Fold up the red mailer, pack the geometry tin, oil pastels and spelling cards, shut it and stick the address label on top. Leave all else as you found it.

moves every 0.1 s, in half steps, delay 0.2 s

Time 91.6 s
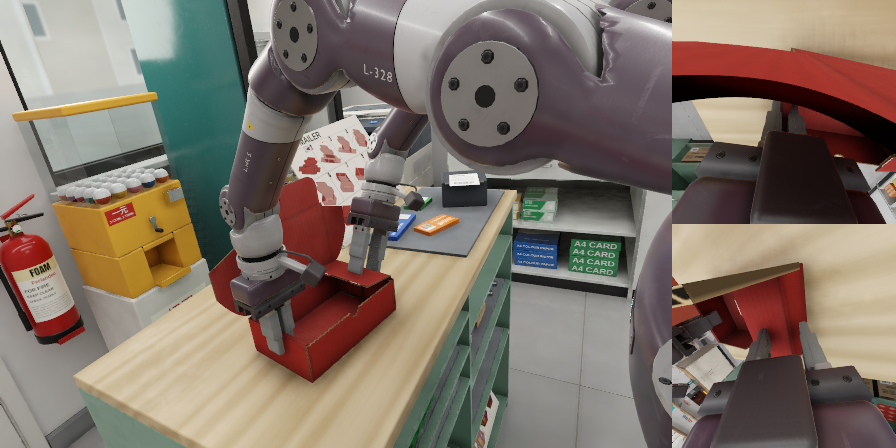C521 R502588416468588465559547566043e561492404 L468597380500600500567500574012e503492343

R497542492550500456491
R503538504552500457500
R509534511545500464496
R510524513527500477500
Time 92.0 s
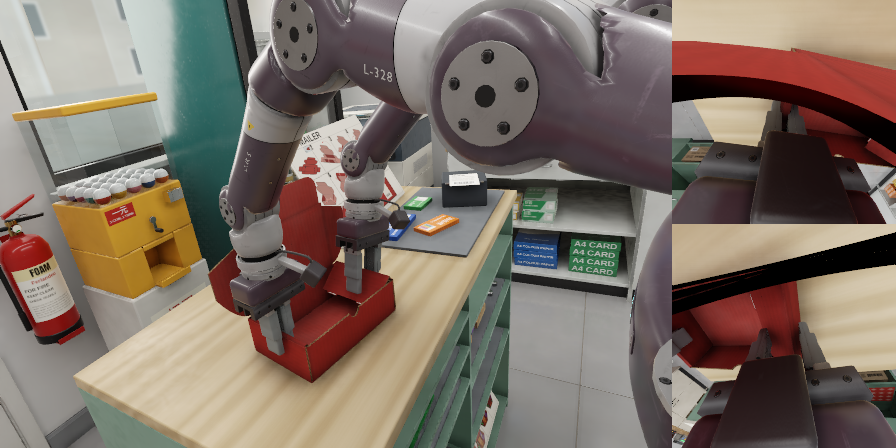C521 R501595414492599489566514574041e553495394 L468597380500600500567500574011e503492343

R511514512512500489490 L504504501
R509506509
R507506507502498498490
R507504507
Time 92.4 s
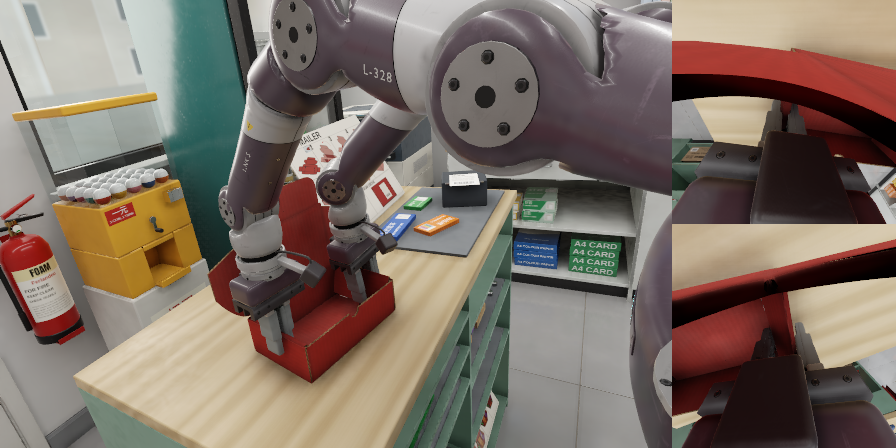C521 R503600417510599510566486573031e548502389 L468597380500600500567500574011e503492343

R507504505502500498490
R507502505502500498490
R506504503503500496490
R506504503504500497490
